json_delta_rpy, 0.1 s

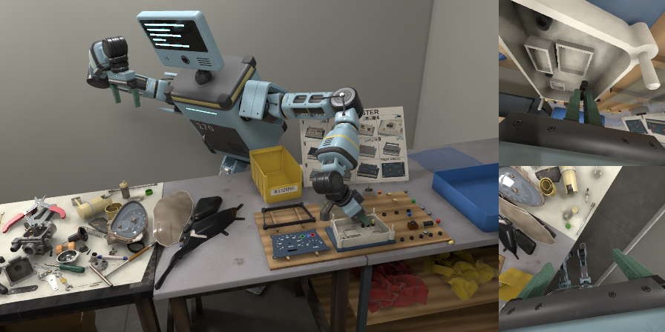R 393 -179 376, 0 0 -100, 0 -100 0, 110. L 233 734 50, -45 45 -77, -71 -71 0, 9. Base. Camera 1243 1065 792, -70 -55 -46, -59 81 -7

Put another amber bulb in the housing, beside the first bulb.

{"left": {"position": {"x": 0.7, "y": -0.3, "z": -0.5}, "grip": 0.05}}
